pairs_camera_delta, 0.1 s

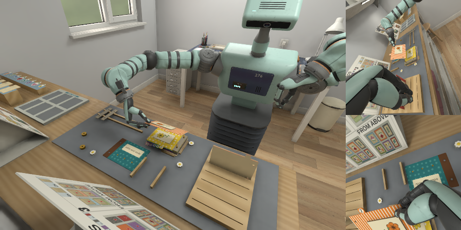R -93 29 615, 91 42 1, -41 90 17, 0, tips 12 35 103, 18 42 105, 4 43 105. L 361 -37 562, -2 81 59, 100 -2 6, 0, tips 12 -34 104, 18 -42 105, 4 -41 105. Base. Camera 1345, 2 -81 -58

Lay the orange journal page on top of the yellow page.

R: position x=-4 y=+3 z=+22 rotation rx=+8.7 ry=+2.8 rz=-1.9 grip=+1 thumb thumb_x=+5 thumb_y=+31 thumb_z=-19 index index_x=-2 index_y=-22 index_z=-13 middle middle_x=+0 middle_y=-13 middle_z=-8 | L: thumb thumb_x=+1 thumb_y=-4 thumb_z=-1 index index_x=+0 index_y=+3 index_z=-1 middle middle_x=+0 middle_y=+1 middle_z=+0 | base forward=+0 left=+0 turn_left=+0.0
